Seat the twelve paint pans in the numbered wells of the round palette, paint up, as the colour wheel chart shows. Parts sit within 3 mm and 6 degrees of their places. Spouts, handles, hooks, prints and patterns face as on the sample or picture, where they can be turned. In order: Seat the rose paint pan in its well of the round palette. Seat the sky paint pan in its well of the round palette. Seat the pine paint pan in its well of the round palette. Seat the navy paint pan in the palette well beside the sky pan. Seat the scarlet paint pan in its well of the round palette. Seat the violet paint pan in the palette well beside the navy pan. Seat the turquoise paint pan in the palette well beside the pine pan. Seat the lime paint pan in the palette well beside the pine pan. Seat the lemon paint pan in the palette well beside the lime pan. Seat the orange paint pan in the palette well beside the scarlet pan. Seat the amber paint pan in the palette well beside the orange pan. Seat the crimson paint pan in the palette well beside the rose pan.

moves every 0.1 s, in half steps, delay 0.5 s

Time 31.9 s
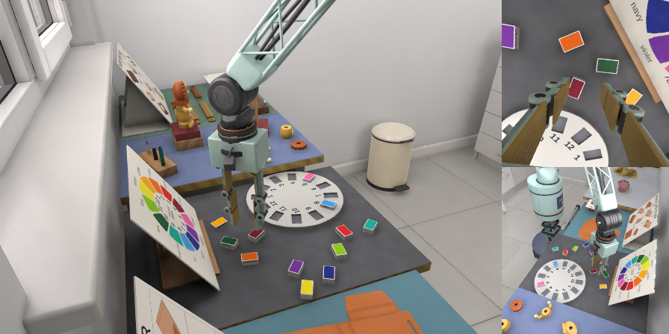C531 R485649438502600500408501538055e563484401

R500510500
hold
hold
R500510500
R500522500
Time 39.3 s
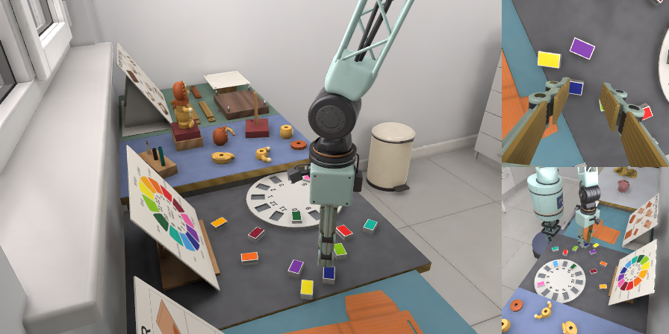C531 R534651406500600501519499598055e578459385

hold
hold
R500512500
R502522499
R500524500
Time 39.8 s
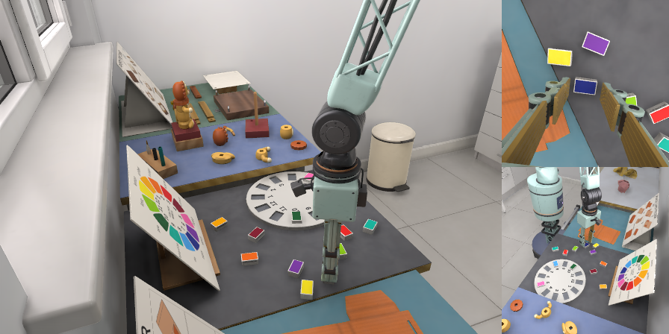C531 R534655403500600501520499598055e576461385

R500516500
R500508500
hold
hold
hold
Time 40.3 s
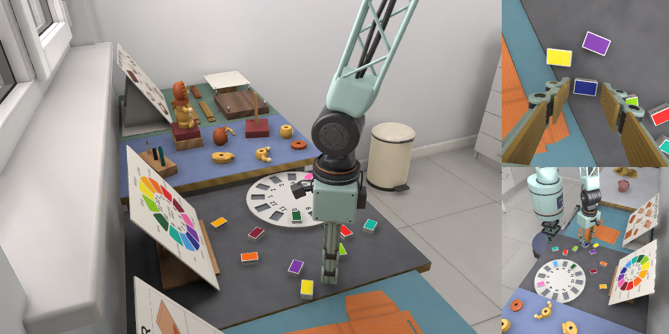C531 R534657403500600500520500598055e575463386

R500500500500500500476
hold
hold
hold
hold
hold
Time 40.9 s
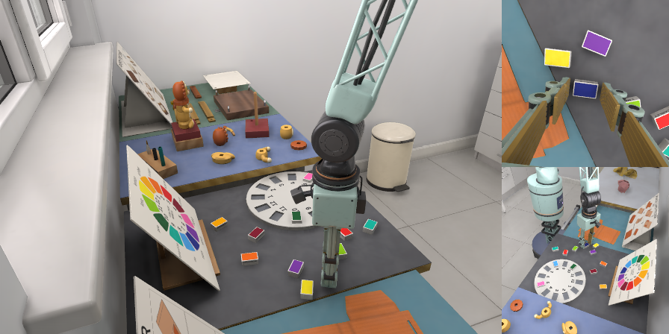C531 R535659403500600500520500598055e573464386

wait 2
R501496502
R501476504500504500500
R503454510500510500500
R507448529500522500500
R508456550500534500500
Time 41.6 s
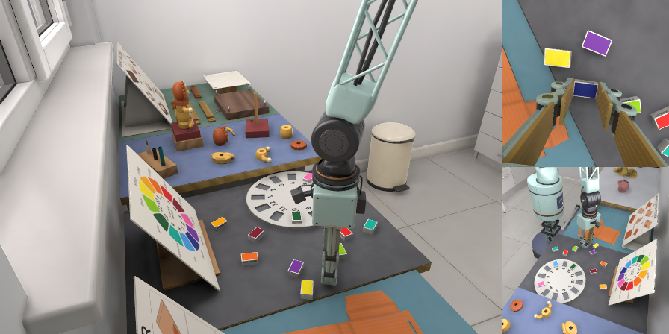C531 R535659403500600500520500598040e573464386

R514474569498538499500
R517486578499538498500
R518496582502538499500
R516498583502538499500
R518500582502538499500
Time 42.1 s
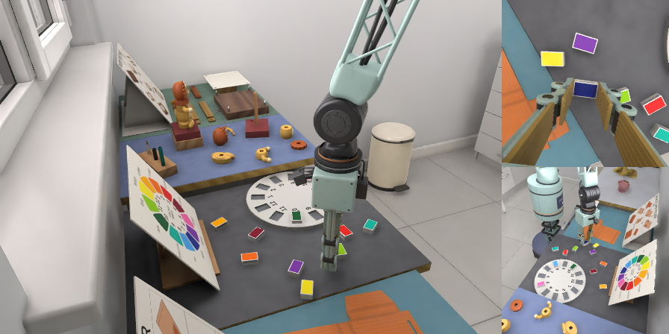C531 R536649409499600500535500594040e581457388

R516502583502538499500
R518500582504536499500
R516500583504536499500
R518502582504538499500
R518502582504538499500
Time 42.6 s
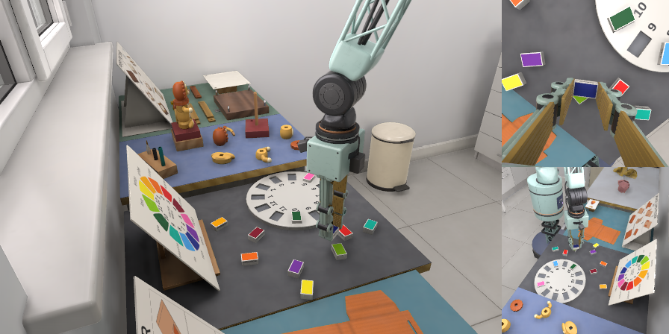C531 R540647428500600499563501577040e586458399

R518500582504538499500
R516500581502536501500
R516500583502536501500
R518500582502538499500
R515504571504538499500
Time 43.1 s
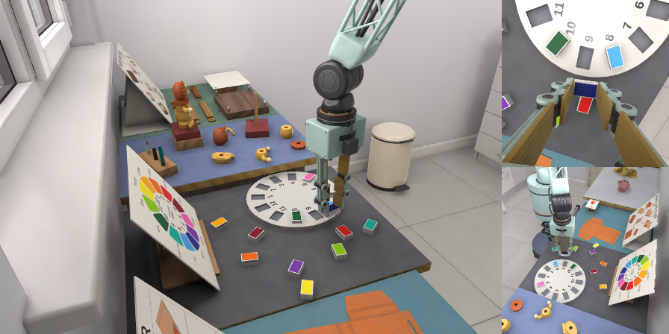C531 R544647450500600499586500550040e591461412

R511512559504536499500
R508518541504530499500
R505520526502520501500
R503516512502512501500
R502512506
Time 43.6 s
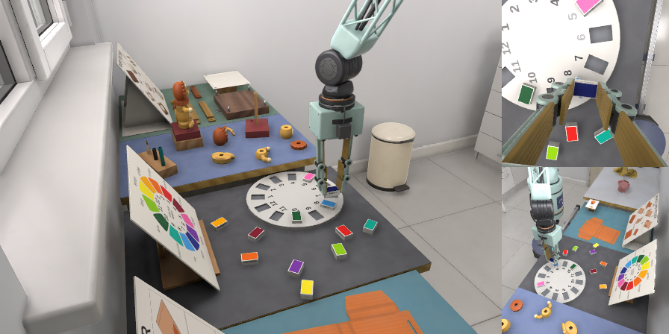C531 R549647474500600498599500514040e598467427

R500508500
hold
hold
hold
R500508500
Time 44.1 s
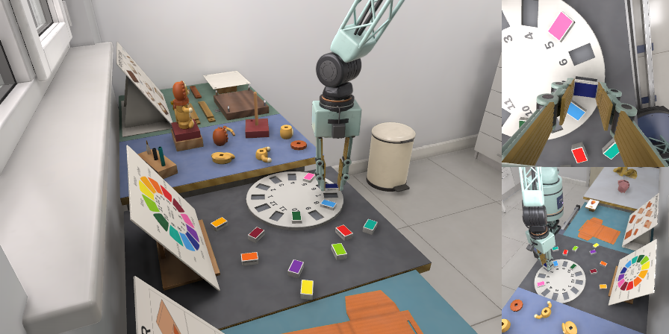C531 R550652481500600499600500496040e598471432

R500518500
R500522500
R500516500
R501512502
R500512500
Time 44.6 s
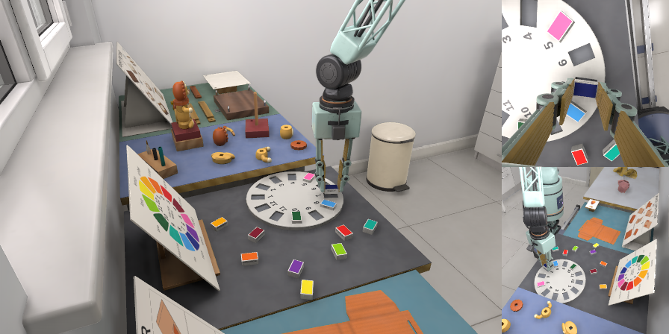C531 R550652481500600500600500496040e597471432

R500508500
hold
hold
R500502500500500500510
R500502500500500500508
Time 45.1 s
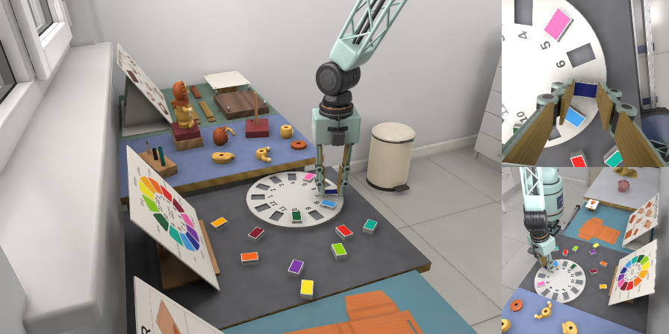C531 R550657481500600500600500496040e596474433

R500500500
R500496500
R500480500
R501466496
R501462475500492500500
R501468448500482500500
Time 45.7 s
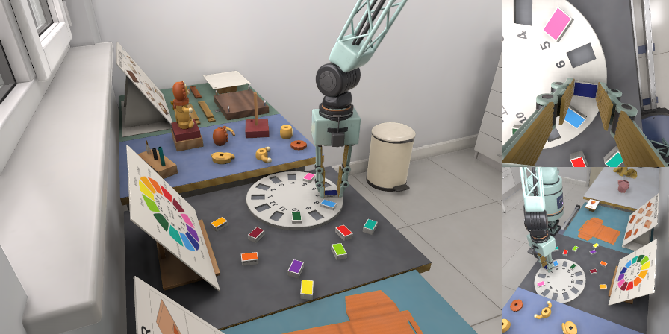C531 R550658481500600500600500496049e596475434

R501482418499474498500
R501490398499472498500
R501496389499472498500
R501498391498472499500
R503506403498472499500
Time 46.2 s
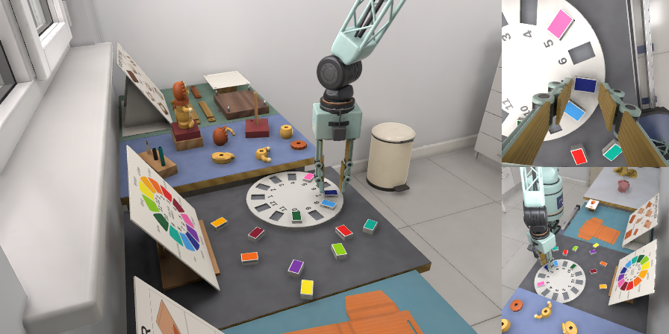C531 R550652479500600500600500499048e598470431

R501514418498472499500
R500518444496478499500
R501522466496484499500
R502520485
R500516494498496501500
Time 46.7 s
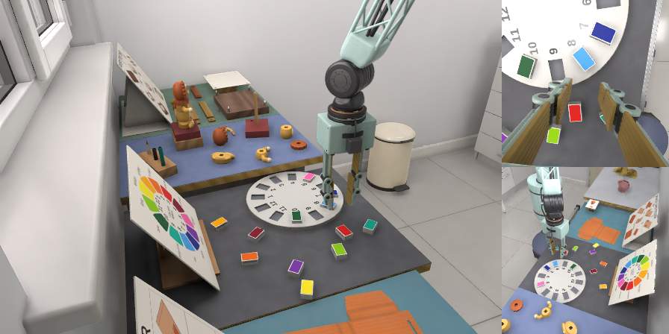C531 R551649453500600501597500524048e595461415

hold
R500502500498500501500
hold
hold
R498512501
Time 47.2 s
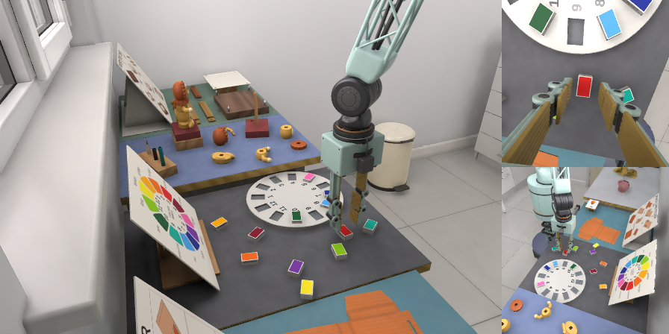C531 R551653439500600501591499541048e590461410

R500522500
R500524500
R500516500
R500508500
hold
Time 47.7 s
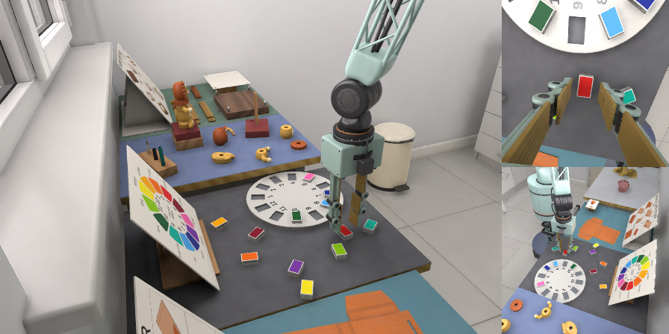C531 R551654439500600500591500541048e590462411

hold
hold
R498500501500502500469
hold
R500500500500500500500
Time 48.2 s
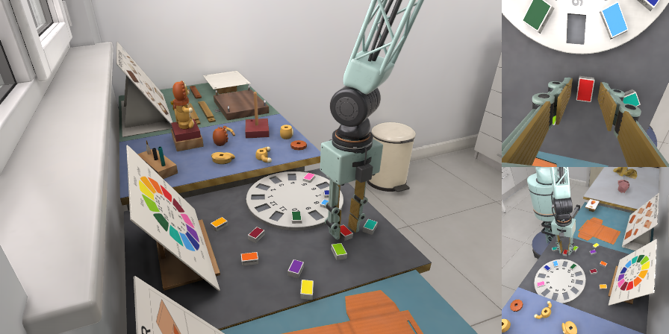C531 R551659439500600500591500541048e587465412

hold
hold
hold
R500496500
R497474503
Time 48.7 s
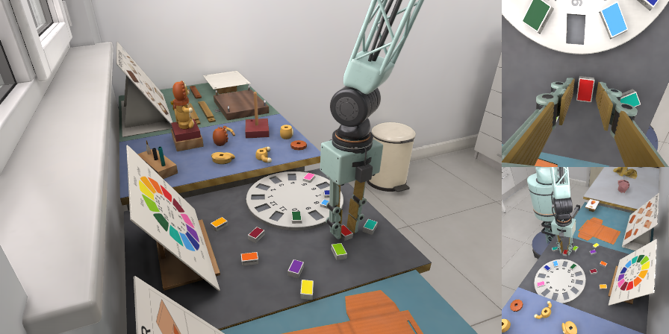C531 R551659439500600500592500540034e587465412

R493452511
R480448533500498500500
R466460556
R454474576499498498500
R447486589500498500500
R443498596
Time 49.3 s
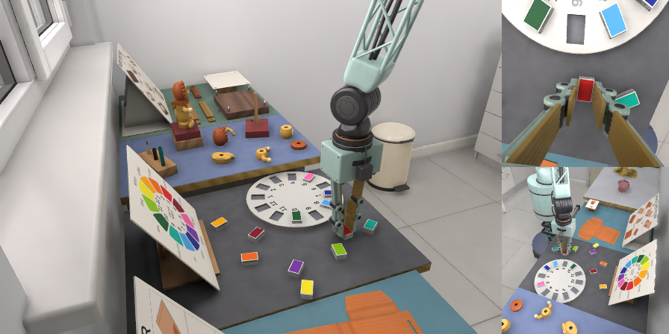C531 R551655439500600500591500541025e590462411

R443502596502498501500
R442502594
R444502594505498503500
R444502594506496505500
R443502596
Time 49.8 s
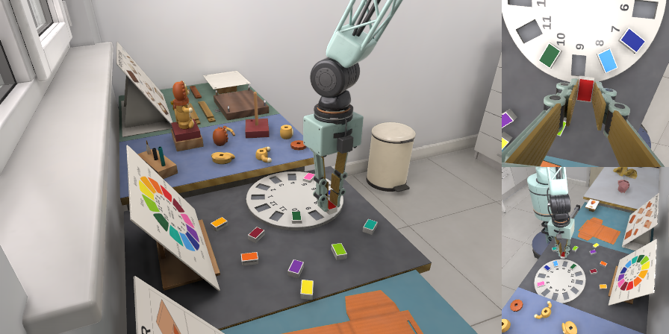C531 R540647457501600499591500542025e590466418

R443504596503498503500
R446504591
R451508581503498503500
R458514569
R469520551506498505500
